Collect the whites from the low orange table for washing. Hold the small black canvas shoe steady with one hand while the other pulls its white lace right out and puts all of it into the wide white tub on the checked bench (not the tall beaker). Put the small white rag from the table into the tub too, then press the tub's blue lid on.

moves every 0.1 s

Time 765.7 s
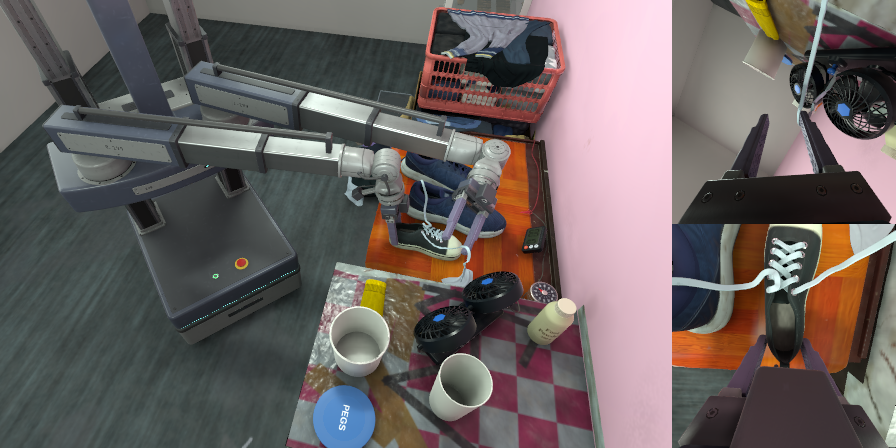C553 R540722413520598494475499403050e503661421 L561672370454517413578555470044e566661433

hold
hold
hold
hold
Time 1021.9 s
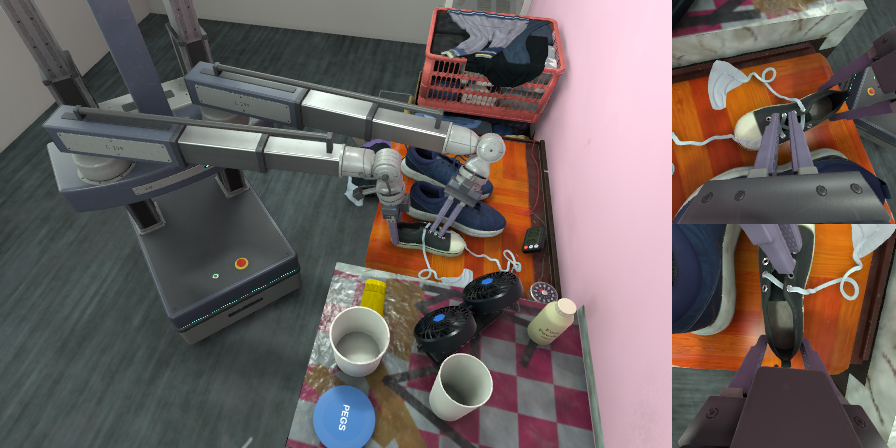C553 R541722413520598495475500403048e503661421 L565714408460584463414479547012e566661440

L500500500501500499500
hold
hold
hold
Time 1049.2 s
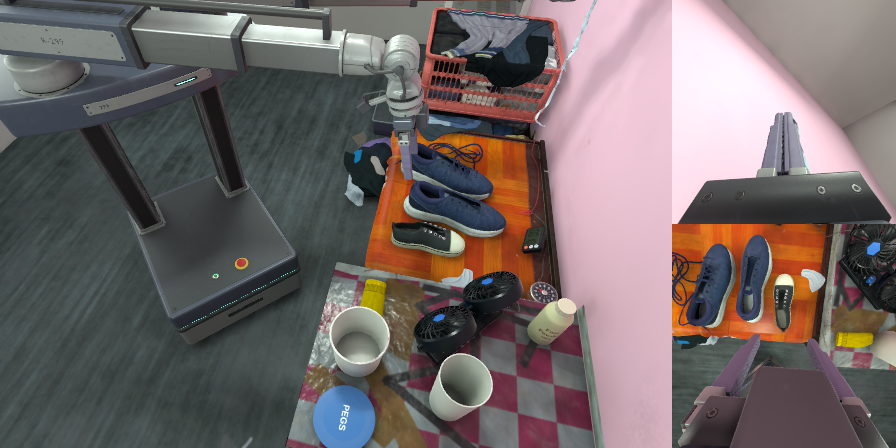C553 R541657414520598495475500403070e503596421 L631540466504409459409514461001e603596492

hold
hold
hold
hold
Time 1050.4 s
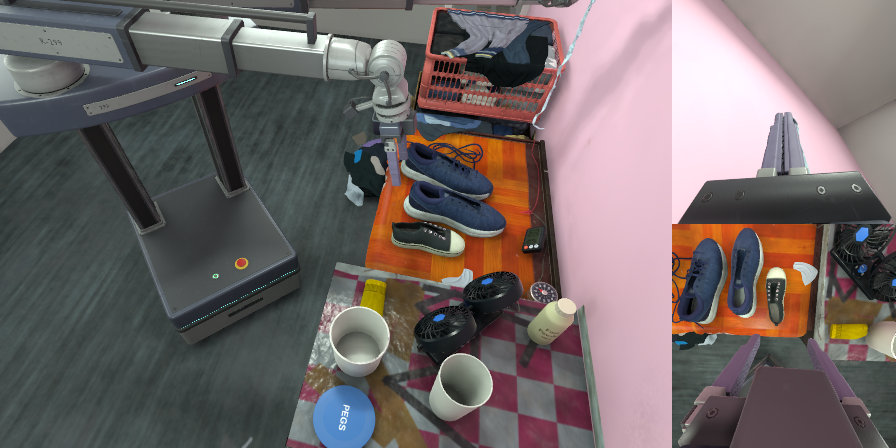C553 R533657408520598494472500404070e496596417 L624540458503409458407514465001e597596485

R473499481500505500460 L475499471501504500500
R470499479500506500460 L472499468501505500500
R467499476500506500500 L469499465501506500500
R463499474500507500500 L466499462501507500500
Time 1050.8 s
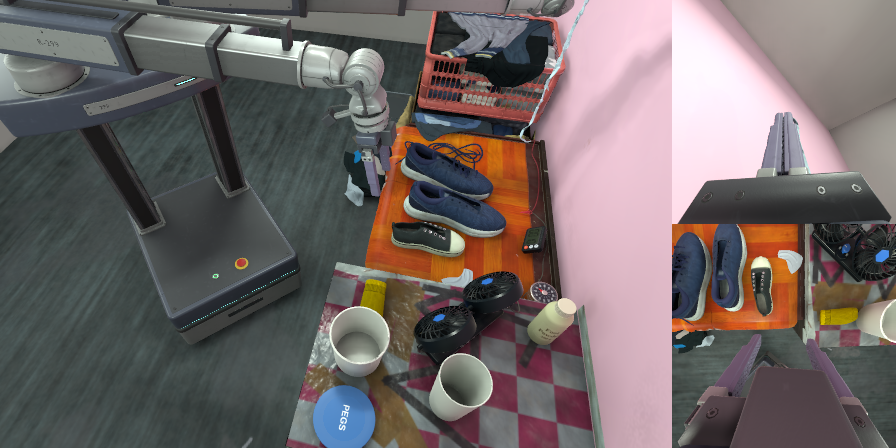C553 R522657400520598493464500407062e485596411 L614540446500410457405514471001e588596475

R461499472500508500460 L464499459501507500500
R459499472500509500460 L462499457501507499500
R458499470500509500460 L460499455501507499500
R457499470500509500465 L460499455501508500500
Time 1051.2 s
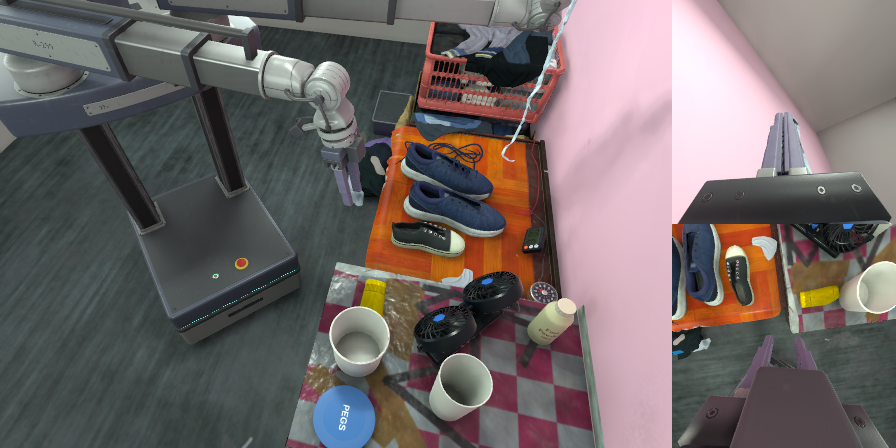C553 R506657389519598491454500411026e471596403 L599540430495410456403515481001e577596462

R458499470500509500500 L461499456501508500500
R458499470500510500500 L461499456501508500500
R458499470500510500500 L461499456501508499500
R458499470500510501500 L461500455501509499500
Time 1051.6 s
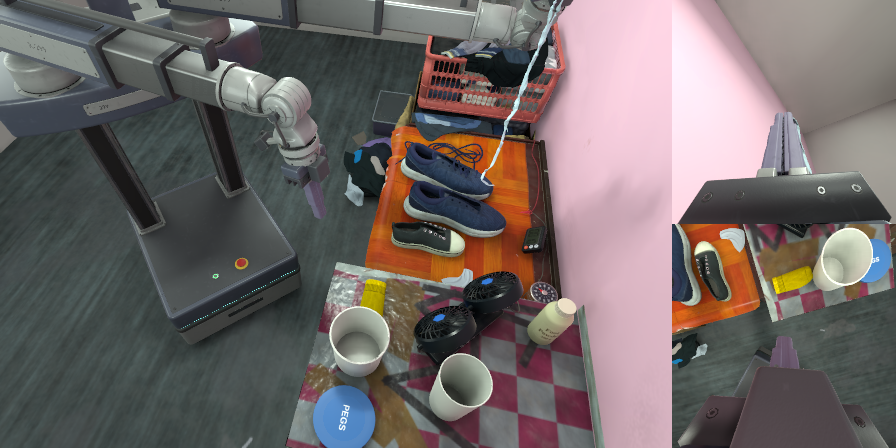C553 R490657377518598489443501418000e456596395 L584541412491411456401514491001e566596447

R457499470500509501500 L461500455501509499500
R458499471500509500500 L461500456501509500500
R458499471500510500500 L461499457501509500500
R458499471499510500500 L460499456501509500500
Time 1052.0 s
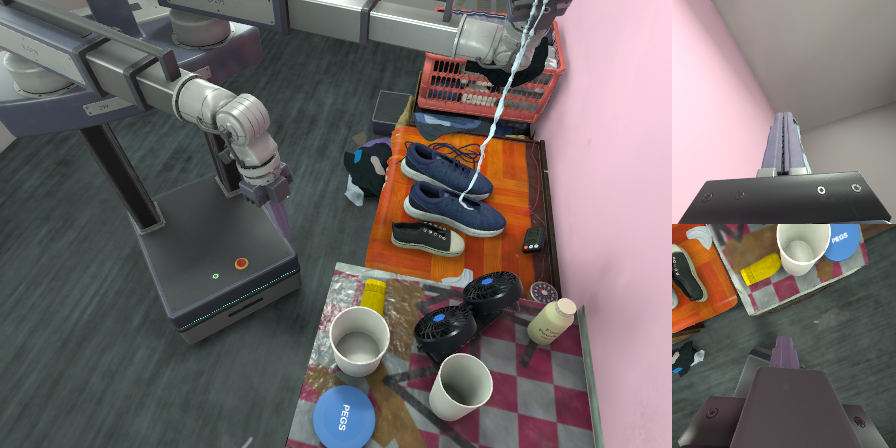C553 R473657366516598487433501426000e442596387 L569541395485411457401515504001e555596432

R459499471499510500500 L461500456501509499500
R461499473500509500500 L461500456501509499500
R464499475500508500500 L461500456501509499500
R467499477500507500500 L461499456501508500500
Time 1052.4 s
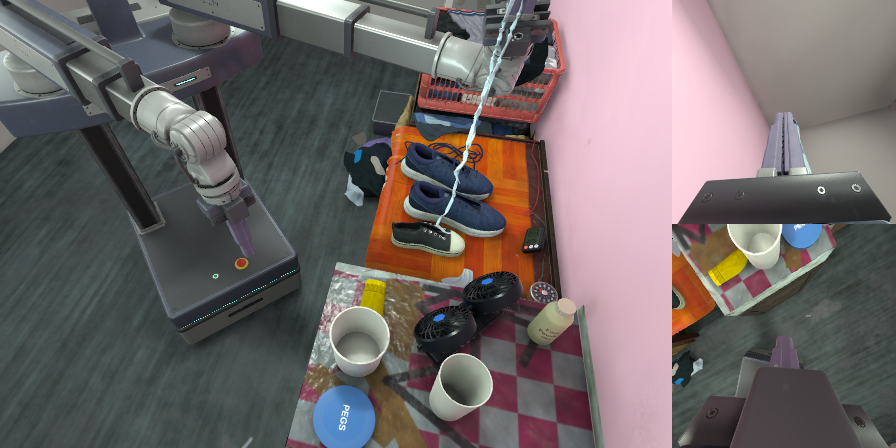C553 R458657355514598485424501435000e430596380 L554541377479412458403515516001e545596417

R470499479499507500500 L461499456501509500500
R473499480500507501500 L461499457501509499500
R476499483500506501500 L462500457501509499500
R479499485500505500500 L462500457501508499500
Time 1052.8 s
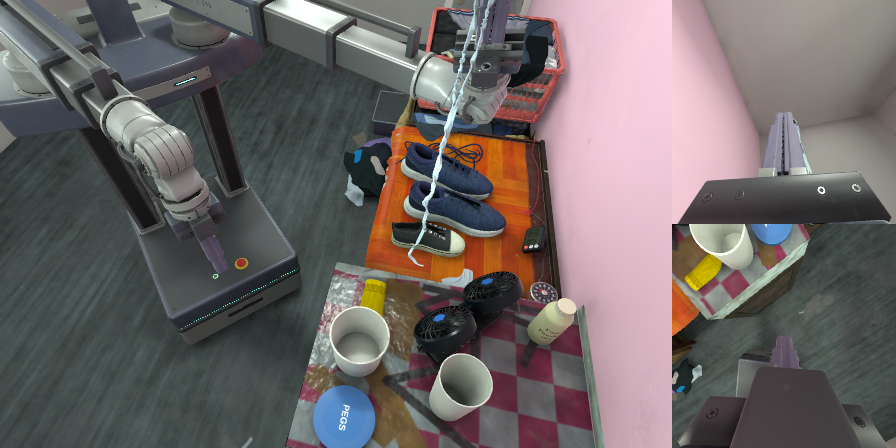C553 R447657347512598484418501442000e422596375 L539541360474412460405515528001e535596401

R483499489499504500500 L463500458500508500500
R486499490499503500500 L465499461500508500500
R489499493500502500500 L468499464500508500500
R491499495500502500500 L471499468500507500500
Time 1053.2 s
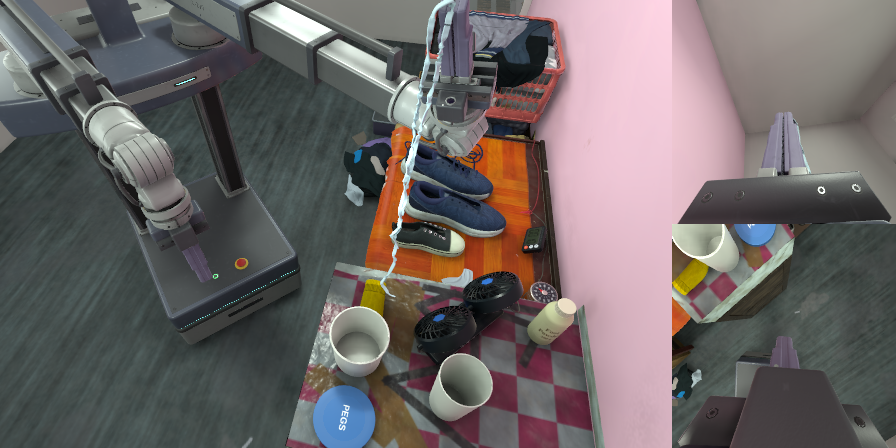C553 R441657343512598482416501446000e417596372 L525541344470412463409515538001e526596385

R494499497 L474499471500506500500
L477499475500505500500
R499499499 L480499478500504500500
L482499481500504500500
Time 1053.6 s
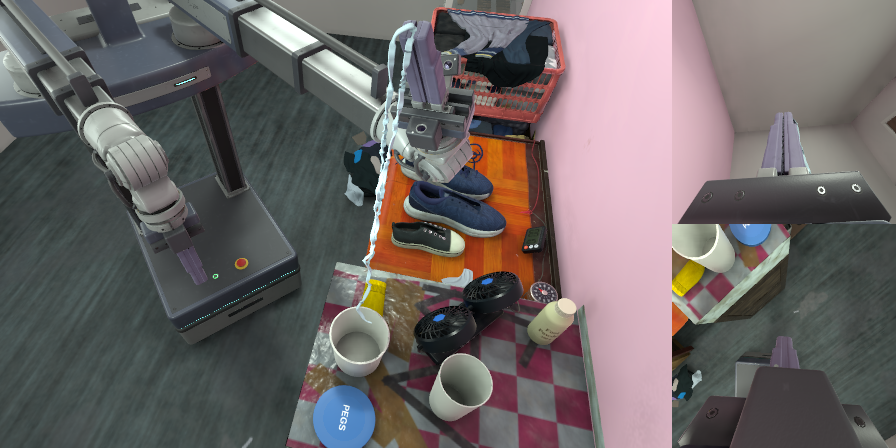C553 R440657342511598482415500447000e416596371 L516541333467412466412515545001e520596374

R499499500 L486499484500503500500
L488499487500502500500
L492499491500501500500
L494499495500501500500
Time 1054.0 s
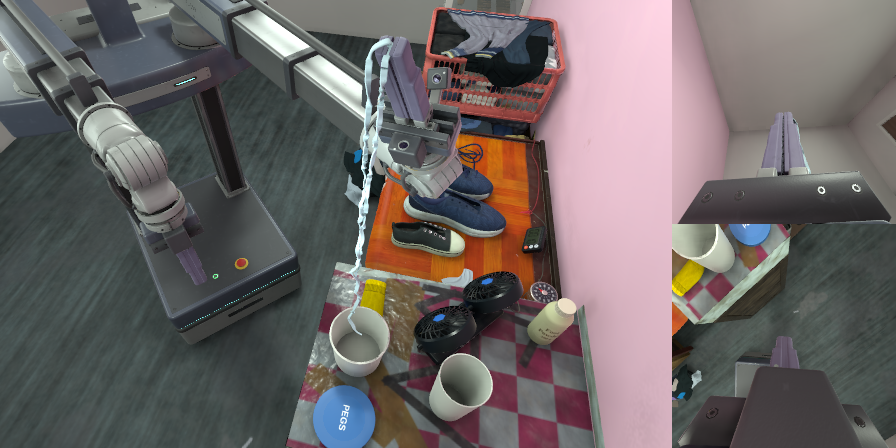C553 R440657342511598482415500447000e416596371 L511541328466412467413515548001e516596369

hold
hold
hold
hold
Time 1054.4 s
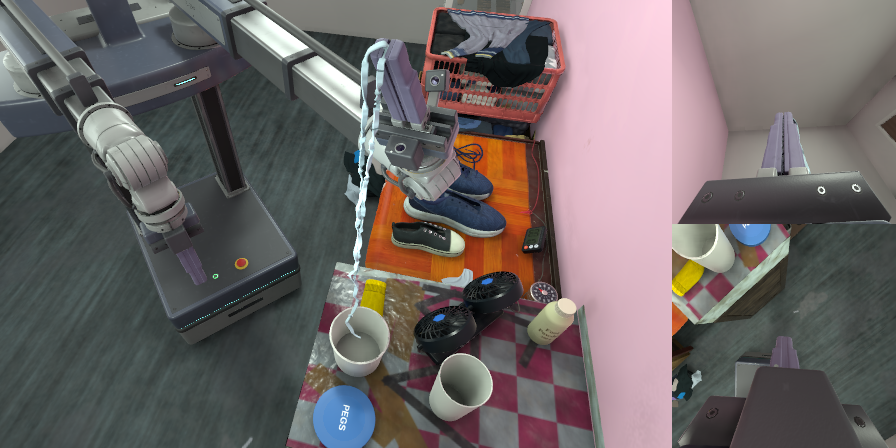C553 R440657342511598482415500447000e416596371 L510541327466412467414515548001e516596368

hold
hold
hold
hold
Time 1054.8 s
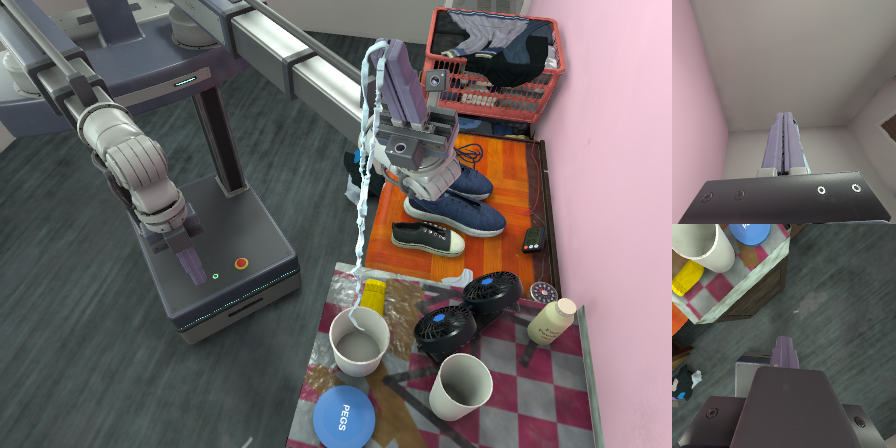C553 R440657342511598482415500447000e416596371 L510541327466412467414515548001e516596368

hold
hold
hold
hold
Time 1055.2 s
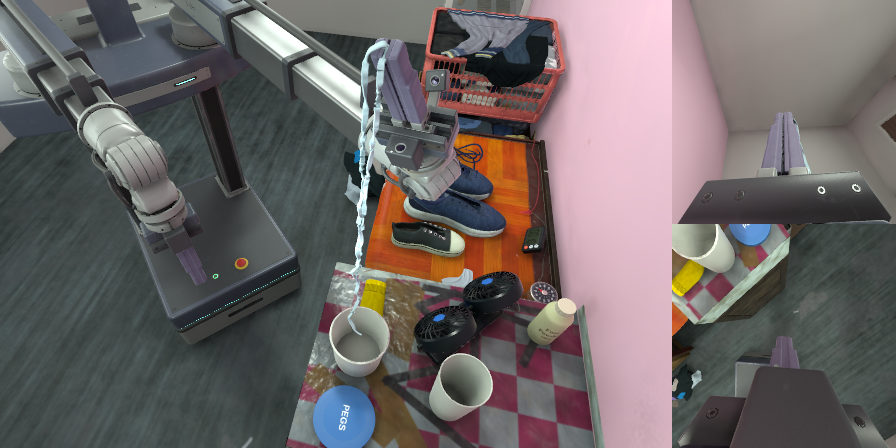C553 R440657342511598482415500447000e416596371 L510541327466412467414515548001e516596368

hold
hold
hold
hold
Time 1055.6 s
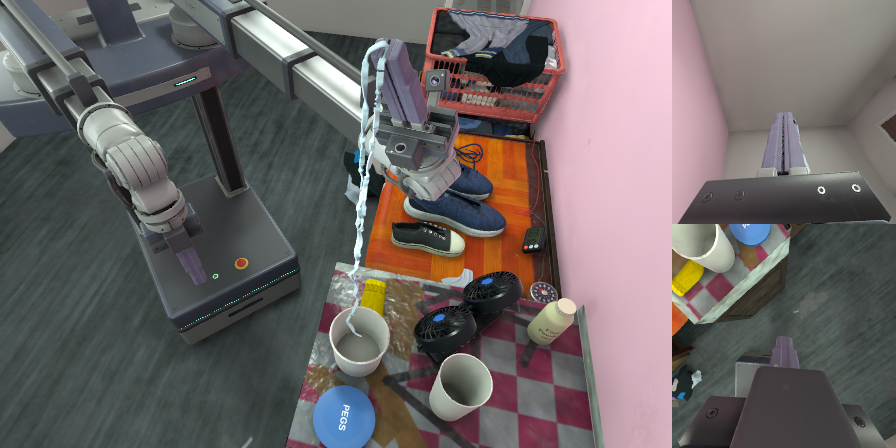C553 R440657342511598482415500447000e416596371 L510541327466412467414515548001e516596368

hold
hold
hold
hold
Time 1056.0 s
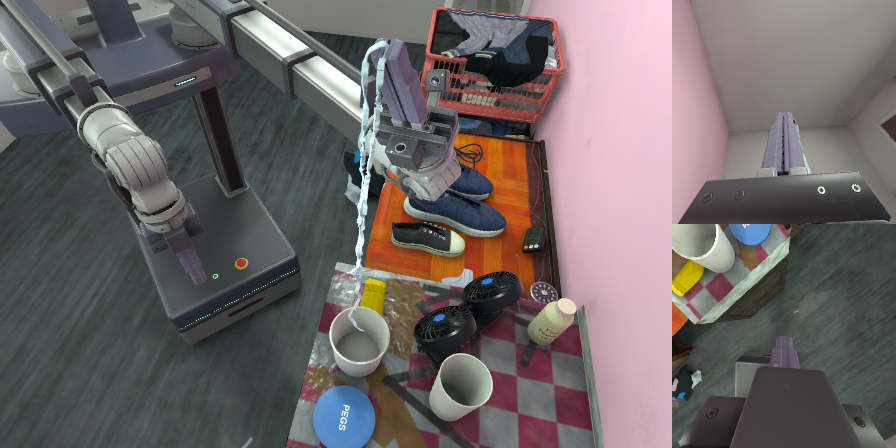C553 R440657342511598482415500447000e416596371 L510541327466412467414515548001e516596368

hold
hold
hold
hold
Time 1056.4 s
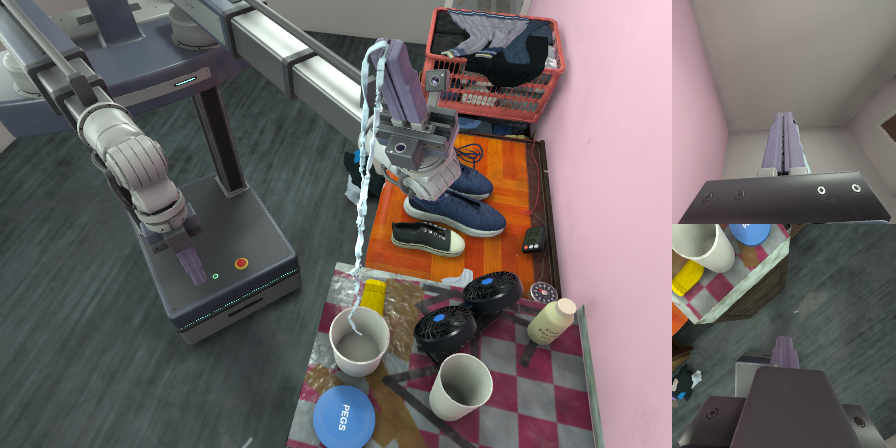C553 R440657342511598482415500447000e416596371 L510541327466412467414515548001e516596368

hold
hold
hold
hold
L500500500501500499500
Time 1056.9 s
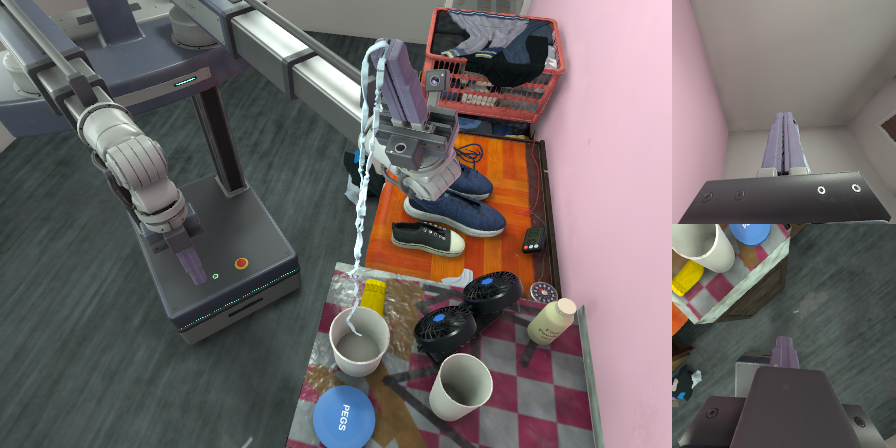C553 R440657342511598482415500447000e416596371 L510541327466412467414515548001e516596368

L501503500502500497500
L503507500505500495500
L504511499507500493500
L504515500509500491500
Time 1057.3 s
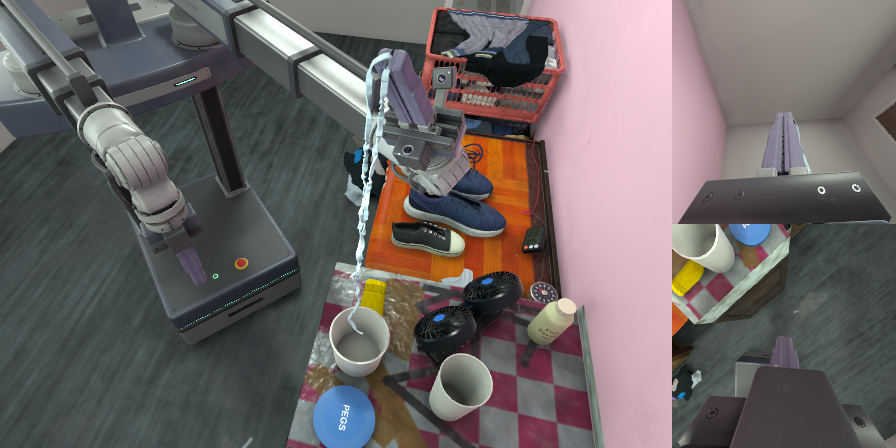C553 R440657342511598482415500447000e416596371 L511544327461416462415517549001e520596370

L502519500511500489500
L501522500512500488500
L500523500511500488500
L500525500511500488500
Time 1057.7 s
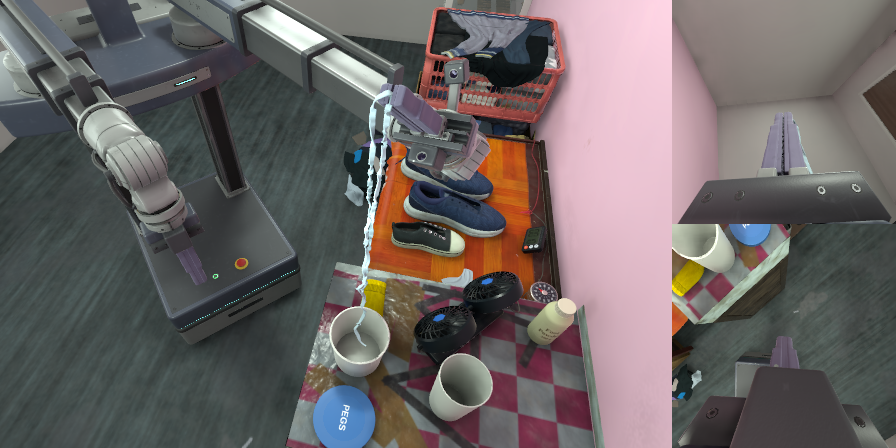C553 R440657342511598482415500447000e416596371 L512552327449430450418523552001e527596376

L499526501511501488500
L499528501512500488500
L500529500512500488500
L499530500512500488500
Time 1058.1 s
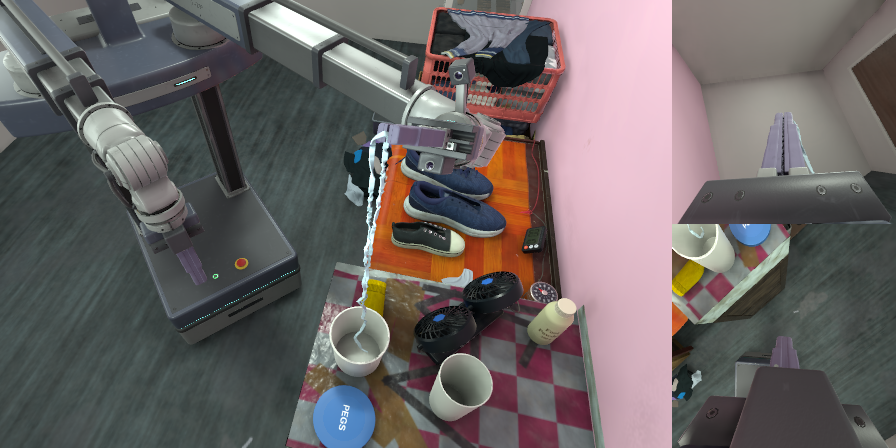C553 R440657342511598482415500447000e416596371 L512564327439448441422527556001e532596382

L499530500511500488500
L499531501511500488500
L499533501511500488500
L499533500512500488500
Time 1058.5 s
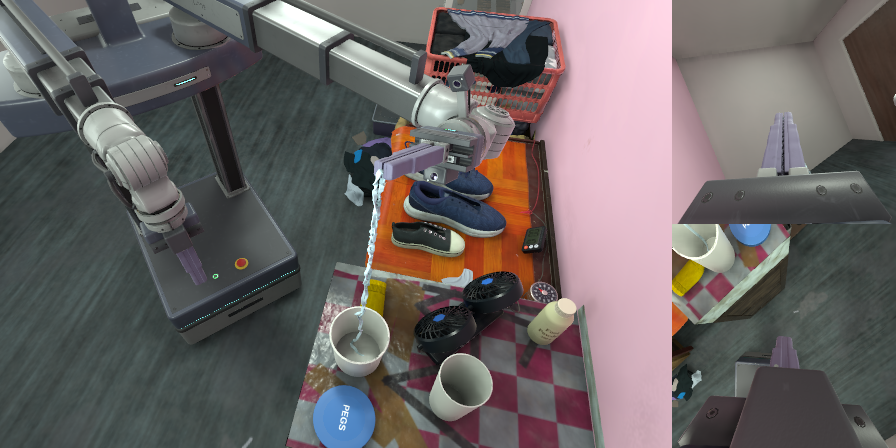C553 R440657342511598482415500447000e416596371 L512576327432468434427531561001e536596385

L500534500512500488500
L500534500512500488500
L499535501511500488500
L498535500511500488500
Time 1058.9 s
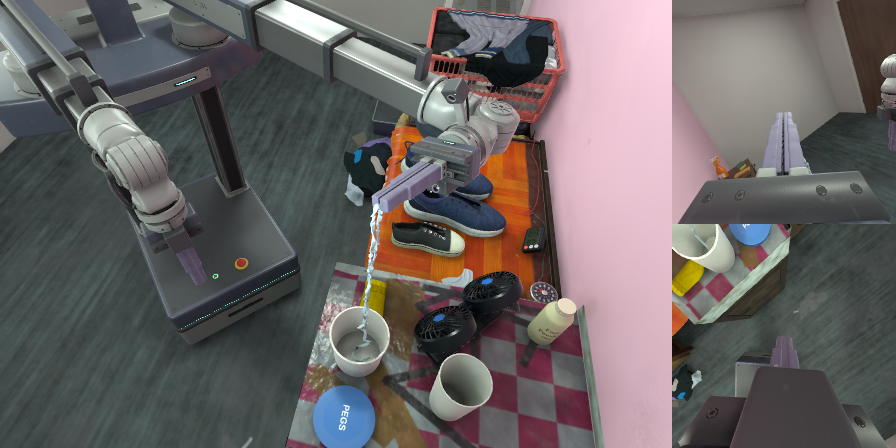C553 R440657342511598482415500447000e416596371 L512590327429489431432532566001e538596387

L499536500512501488500
L499535500512501488500
L499535501512500488500
L499535501511500488500
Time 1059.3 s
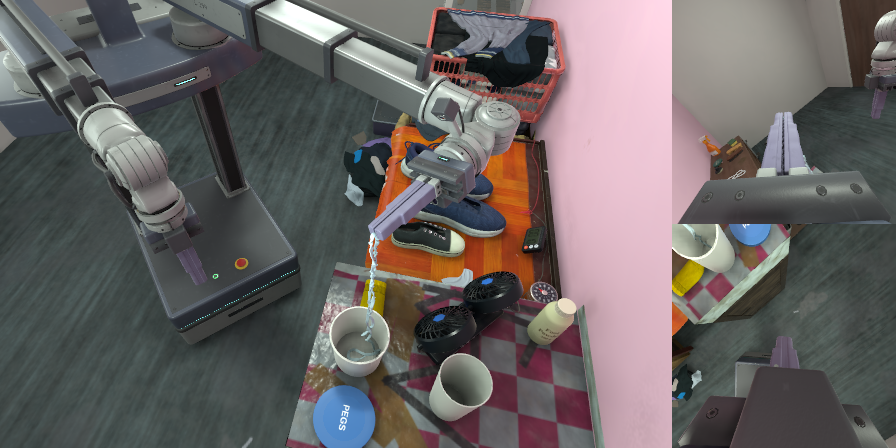C553 R440657342511598482415500447000e416596371 L512604327428512431437532571001e538596387

L499535501511500488500
L500534500512500488500
L500533500512500488500
L500530500510500489500
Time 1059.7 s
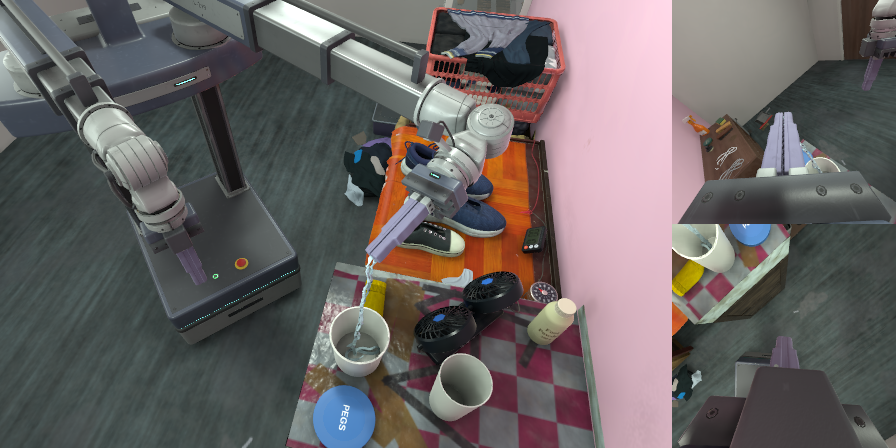C553 R440657342511598482415500447000e416596371 L512617327432533435442530576001e536596385

L499525501509500490500
L499518501507500493500
L499511500505500495500
L500505500
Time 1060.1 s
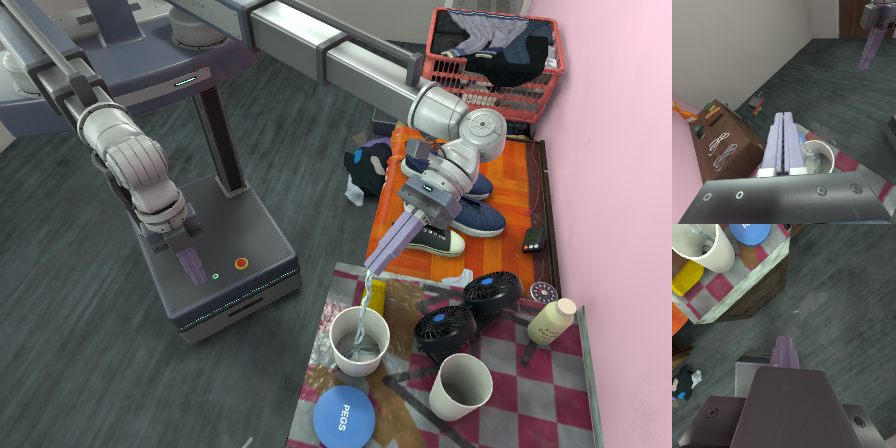C553 R440657342511598482415500447000e416596371 L512625327436546439445528579001e534596383

hold
hold
hold
hold
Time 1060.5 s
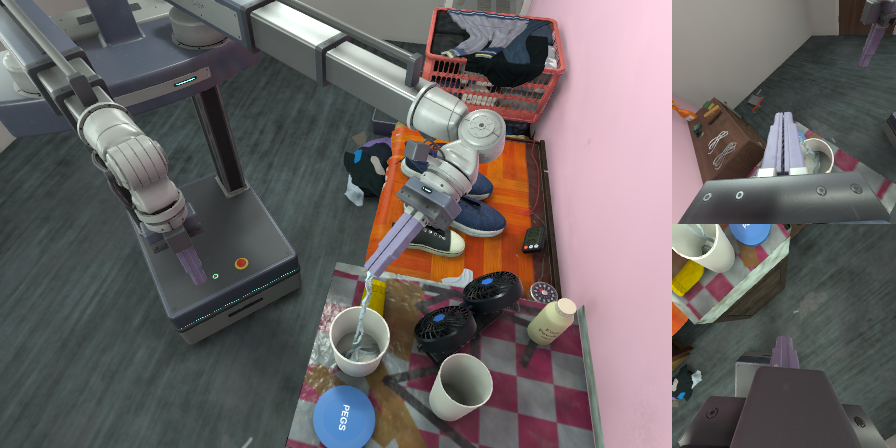C553 R440657342511598482415500447000e416596371 L512626327436547439446528579001e534596383

hold
hold
L499499501
hold
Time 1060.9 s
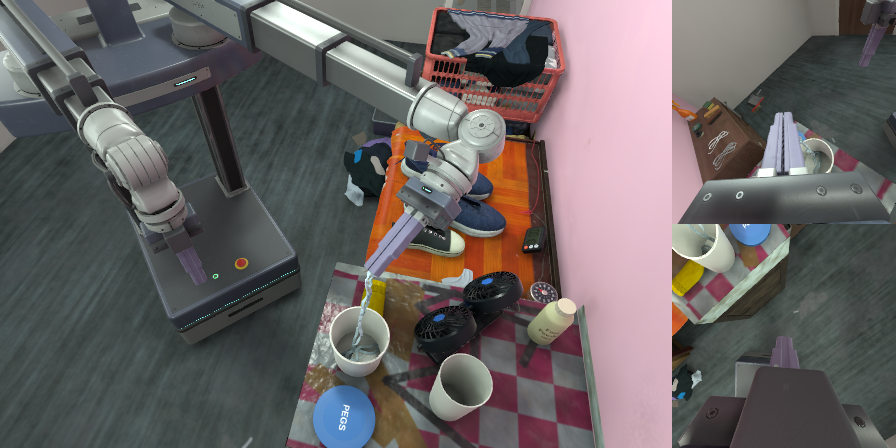C553 R440657342511598482415500447000e416596371 L512626327436547439446528579001e534596383

hold
hold
hold
hold
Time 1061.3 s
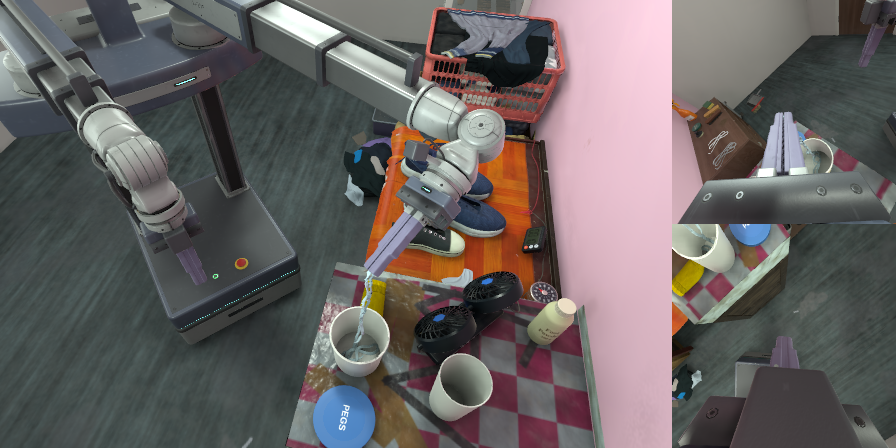C553 R440657342511598482415500447000e416596371 L512626327436547439446528579001e534596383

hold
hold
hold
hold
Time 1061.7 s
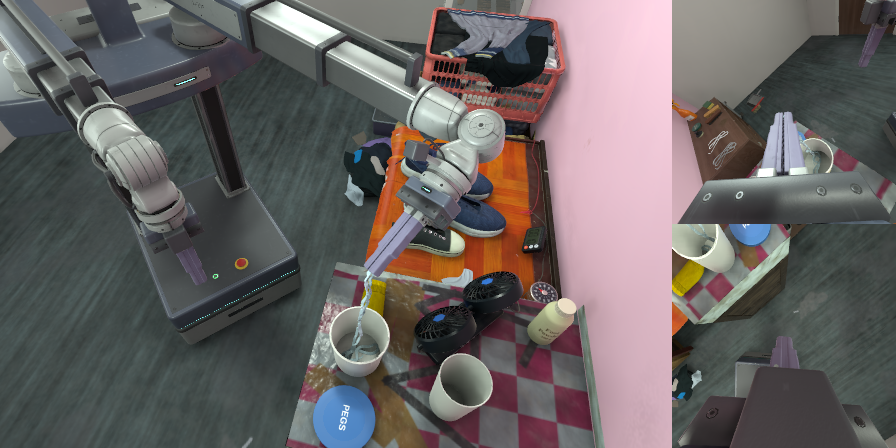C553 R440657342511598482415500447000e416596371 L512626327436547439446528579001e534596383

hold
hold
hold
hold
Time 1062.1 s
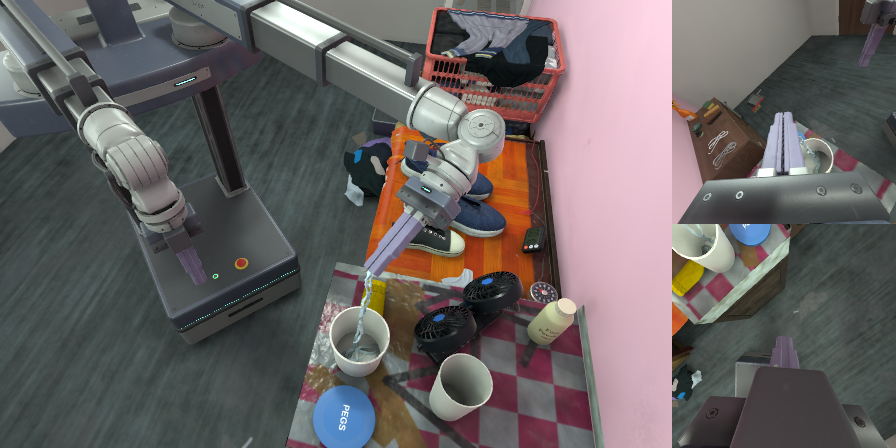C553 R440657342511598482415500447000e416596371 L512626327436547439446528579001e534596383

hold
hold
hold
hold
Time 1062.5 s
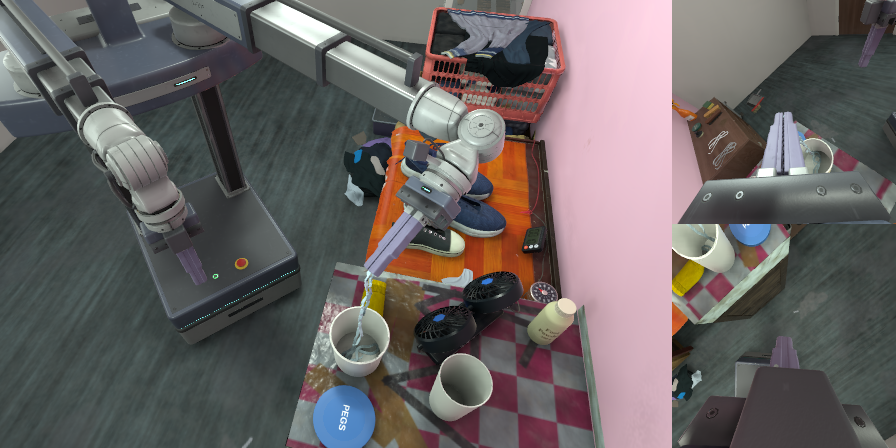C553 R440657342511598482415500447000e416596371 L512626327436547439446528579001e534596383

hold
hold
hold
hold
L499503500502500498500
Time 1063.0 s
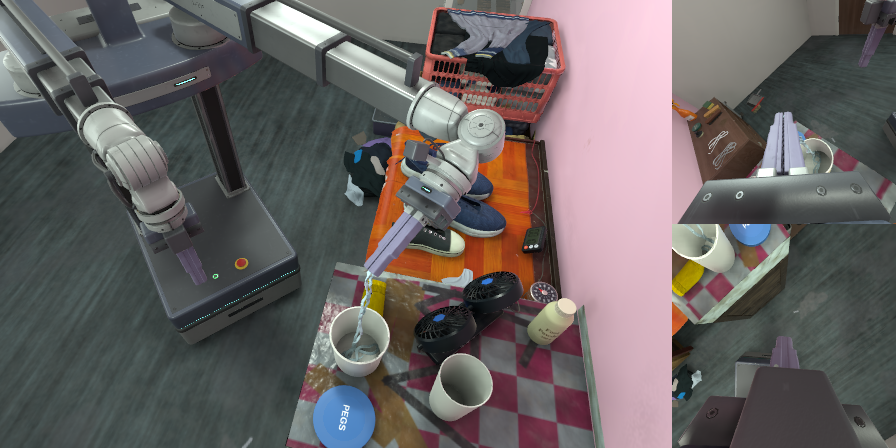C553 R440657342511598482415500447000e416596371 L512626327436547439446528579001e534596383

L498509501504500496500
L496518501507500493500
L496524501510500490500
L497529501512500488500
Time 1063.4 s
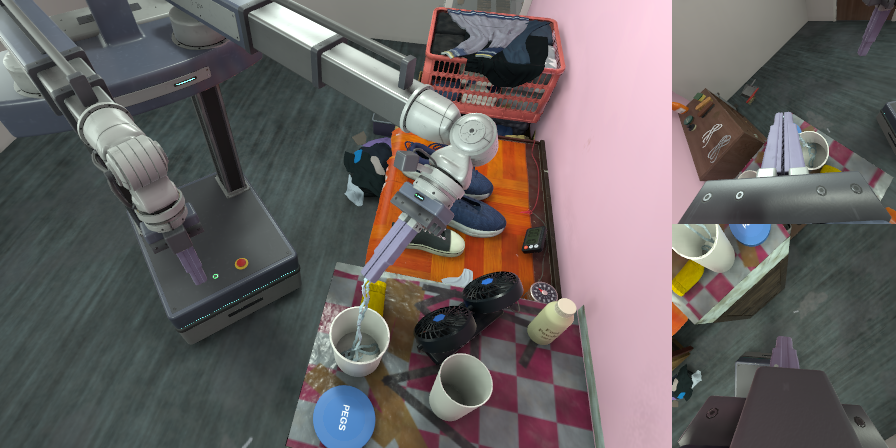C553 R440657342511598482415500447000e416596371 L511632328441557444448526581001e531596381

L498530501513500486500
L499529501513500486500
L499526500513500486500
L499525500513500486500
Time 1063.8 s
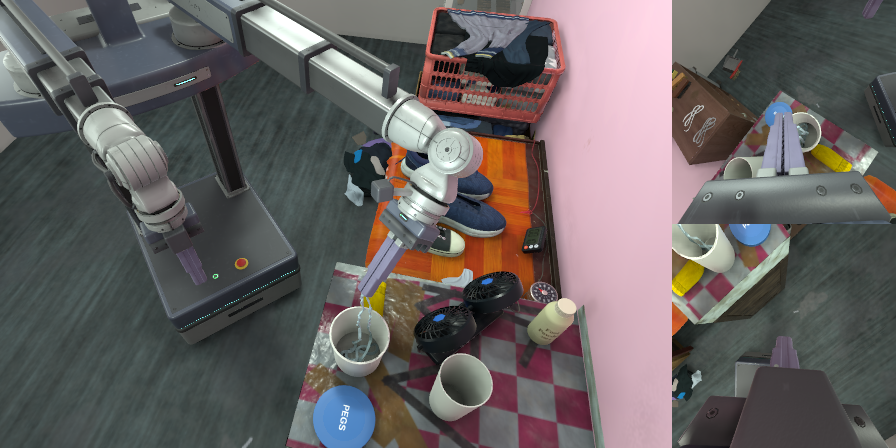C553 R440657342511598482415500447000e416596371 L511644328453576455452521585001e524596375

L500523500513500486500
L500520501513500487500
L500518501513500487500
L499516501513500486500
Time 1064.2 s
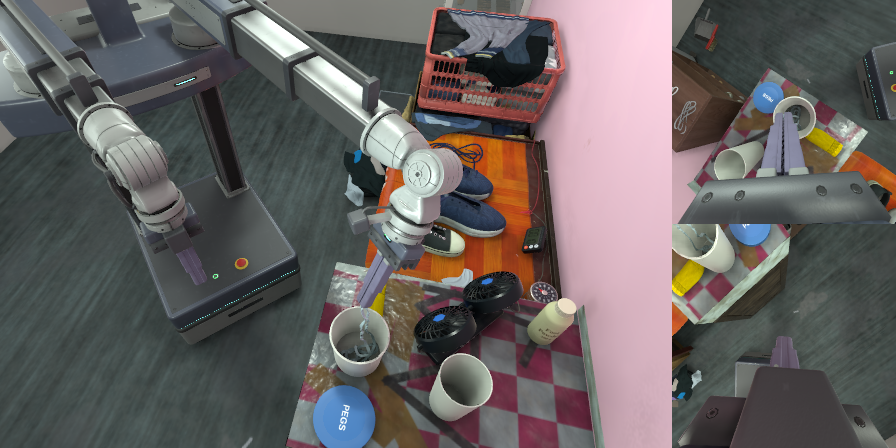C553 R440657342511598482415500447000e416596371 L511652328468590470455514588001e516596367

L499514500513500486500
L500511500513500487500
L500508500513500487500
L500506501512500487500
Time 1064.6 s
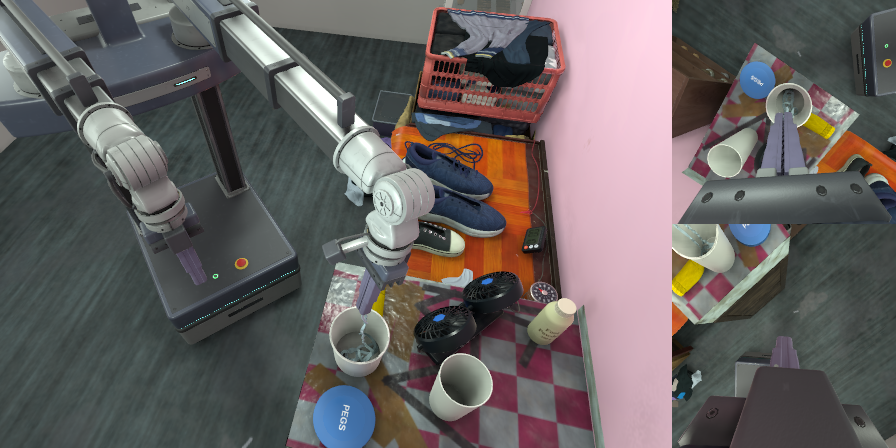C553 R440657342511598482415500447000e416596371 L511658328485598487457506590001e506596357

L500503501511500488500
L499501500509500491500
L499500500506500494500
L500499501503500496500
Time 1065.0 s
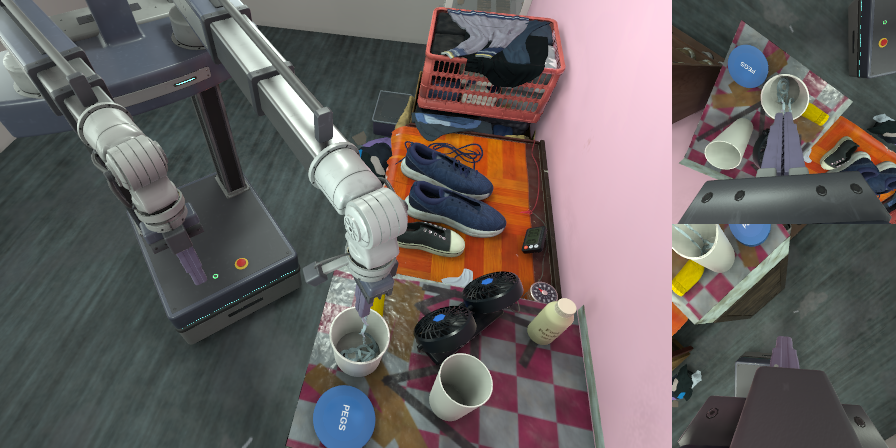C553 R440657342511598482415500447000e416596371 L511659328499600499458500591001e499596350

hold
hold
L499499500
hold
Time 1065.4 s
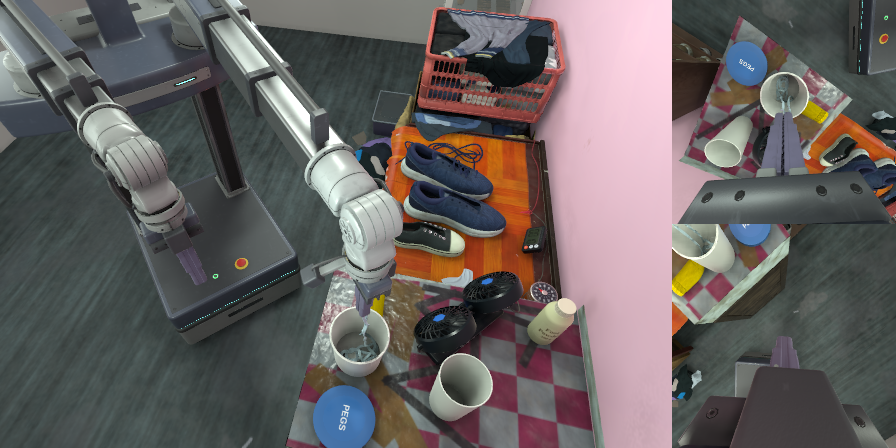C553 R440657342511598482415500447000e416596371 L511659328500600500458500591001e499596350

hold
hold
hold
hold
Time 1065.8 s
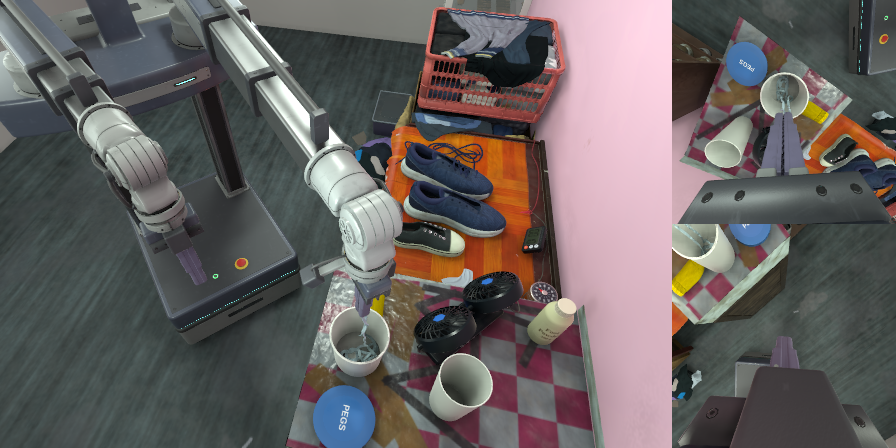C553 R440657342511598482415500447000e416596371 L511659328500600500458500591001e498596350

hold
R500501500 L500501500
R500506500e500507500 L500505500e501507499
R500513500e500514500 L500513500e501514499
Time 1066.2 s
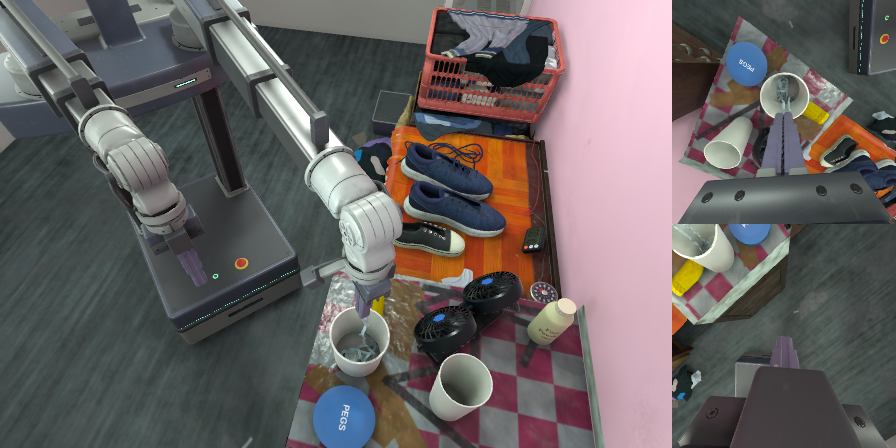C553 R440659342511598482415500447000e416597371 L511660328500600500458500591001e499597350

R499520501e500520500 L500520501e501520499
R499526501e501524499 L500526501e501524499
R500531500e502525497 L499530501e501525499
R500530500e502524497 L499530500e500524499
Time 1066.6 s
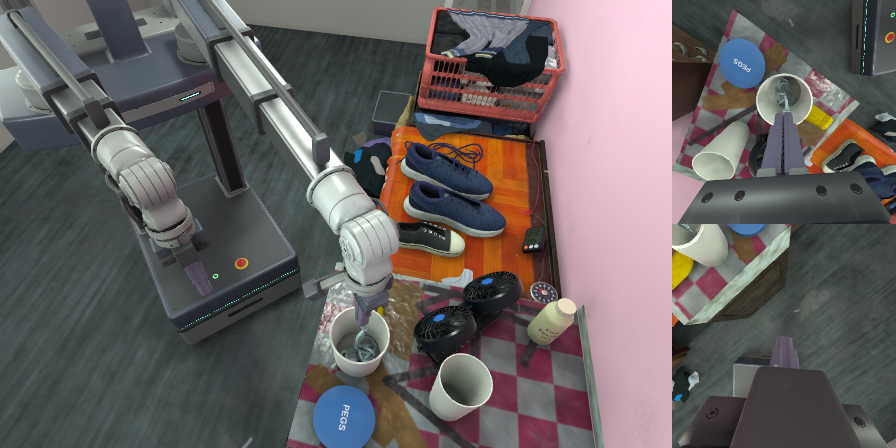C553 R440669342511598483415500447000e416606371 L511670328500600500458500591001e499606350

R500529500e501524498 L499529500e501524499
R499529501e500524500 L500530500e501524499
R499530501e501524499 L500530500e501524499
R500530501e501524499 L500530500e501524499
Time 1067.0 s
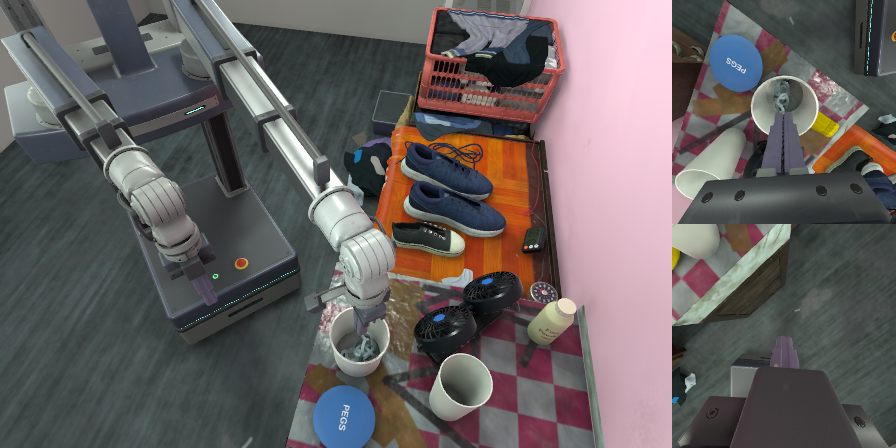C553 R440679342511598483415500447000e416616371 L511680328500600500458500591001e499616350

R500530500e501524499 L500530501e501524499
R500529500e501524499 L500530501e501524499
R499529500e500524499 L500530501e501524499
R500528500e500524500 L499528500e501524499
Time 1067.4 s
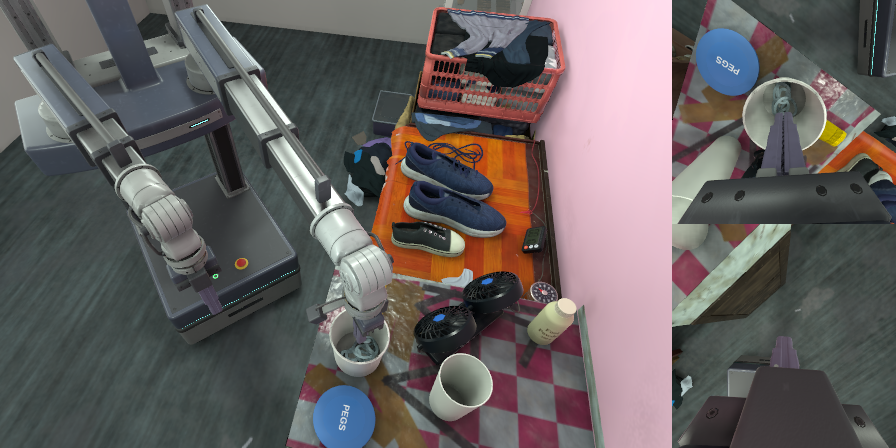C553 R440689342511598483415500447000e416626371 L511690328500600500458500591001e499626350

R500524500e499524501 L499525500e500524499
R500517501e499519502 L499518500e501519499
R499508501
hold
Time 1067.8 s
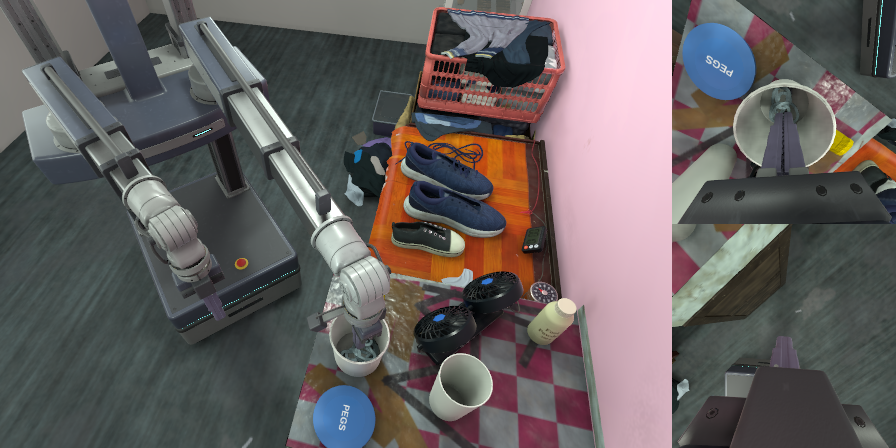C553 R440695342511598482415500447000e416633371 L511696328500600500458500591001e498633350

hold
hold
hold
L500499500500500500529
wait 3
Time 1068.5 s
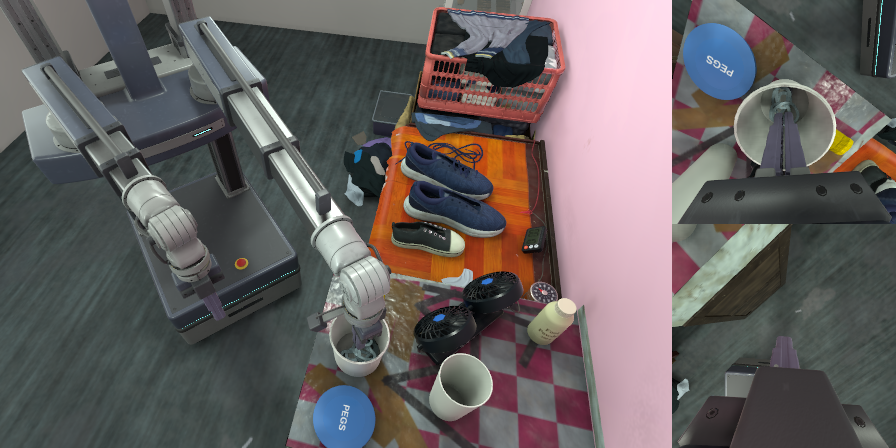C553 R440695342511598482415500447000e416633371 L511696328500600500458500591007e498633350

hold
hold
hold
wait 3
R500497500 L500497501
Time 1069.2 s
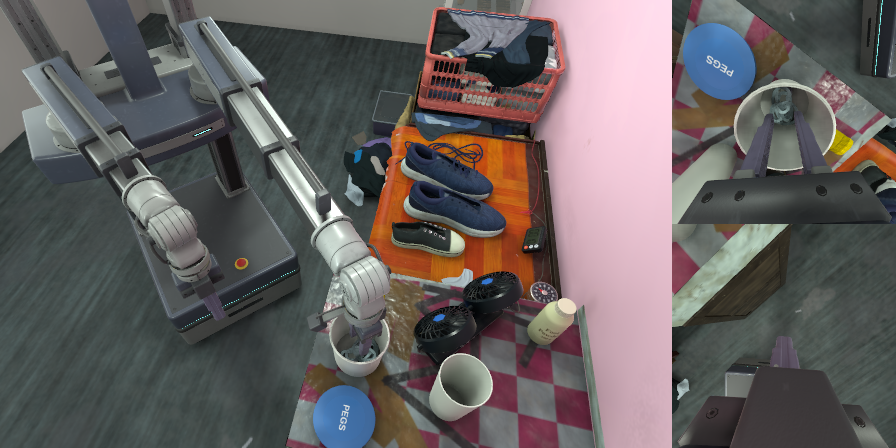C553 R440695342511598482415500447000e416633371 L511696328500600500458500591029e498633350

R500491500e501492500 L500491501e501492499
R500483500e501484500 L500482501e501484499
R500474501e500478501 L500474500e501478499
R500469501e499476502 L500469500e501476499
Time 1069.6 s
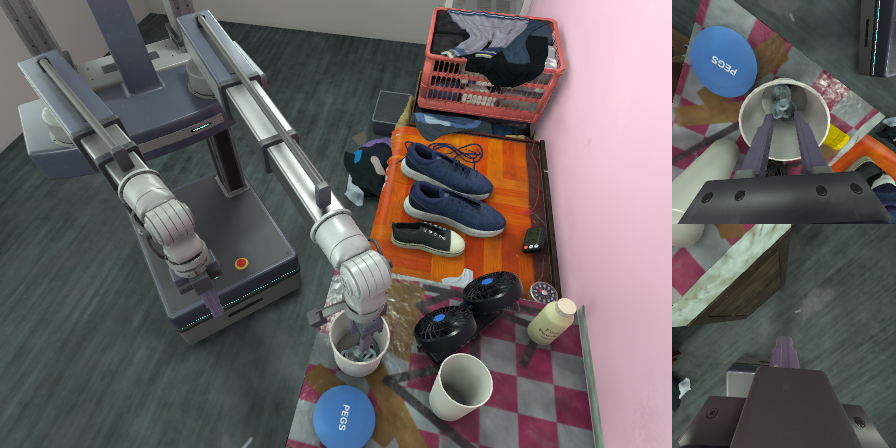C553 R440689342511598482415500447000e416628371 L511691328500600500458500591029e499628350

R500468501e498475503 L500467500e501475499
R499468500e499476502 L499467500e500476499
R499468500e499476501 L499468500e500476499
R499469500e500476500 L499468501e500476499
